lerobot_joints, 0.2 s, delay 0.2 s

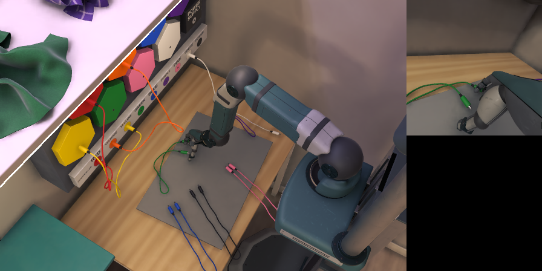R joints 11 77 97 -32 44, 593 -73 30, 21 39 -90, 69 -71 -14, 48, tips 15 3 125, 15 89 125, 6 43 74. Torso joints 836. Base. Camera 95 682 1493, 27 -48 -83, -86 -51 1
{"j1.pos": 11.4, "j2.pos": 77.5, "j3.pos": 97.5, "j4.pos": -31.7, "j5.pos": 44.2, "grip.pos": 50, "thumb_x.pos": 14.9, "thumb_y.pos": 3.4, "thumb_z.pos": 124.5, "index_x.pos": 14.7, "index_y.pos": 89.0, "index_z.pos": 125.0, "middle_x.pos": 6.3, "middle_y.pos": 43.4, "middle_z.pos": 74.3, "t1.pos": 836.2, "forward.pos": 0.0, "left.pos": 0.0, "turn_left.pos": 0.0}

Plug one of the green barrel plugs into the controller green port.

{"j1.pos": 11.0, "j2.pos": 78.8, "j3.pos": 96.3, "j4.pos": -34.7, "j5.pos": 41.9, "grip.pos": 26, "thumb_x.pos": 15.9, "thumb_y.pos": 19.0, "thumb_z.pos": 106.2, "index_x.pos": 16.6, "index_y.pos": 69.8, "index_z.pos": 107.9, "middle_x.pos": 6.3, "middle_y.pos": 43.4, "middle_z.pos": 74.4, "t1.pos": 836.2, "forward.pos": 0.1, "left.pos": 0.0, "turn_left.pos": 0.0}
